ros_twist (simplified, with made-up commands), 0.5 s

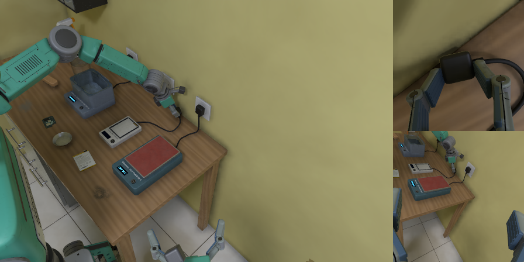R 372 -318 407, 44 86 -27, 90 -42 12, 116. L 707 323 44, 44 -1 -90, -20 -98 -8, 40. Base. Camera 225 -530 965, 40 55 -73, 85 -53 6

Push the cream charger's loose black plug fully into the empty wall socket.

right_twist: {linear: {x: 0.000, y: 0.000, z: 0.000}, angular: {x: 0.00, y: 0.00, z: 0.00}}
right_gripper: {position: 0.116}
left_twist: {linear: {x: -0.004, y: 0.002, z: 0.025}, angular: {x: 0.01, y: -0.05, z: -0.06}}
left_gripper: {position: 0.030}
cmd_vel: {linear: {x: 0.000, y: 0.000}, angular: {z: 0.000}}
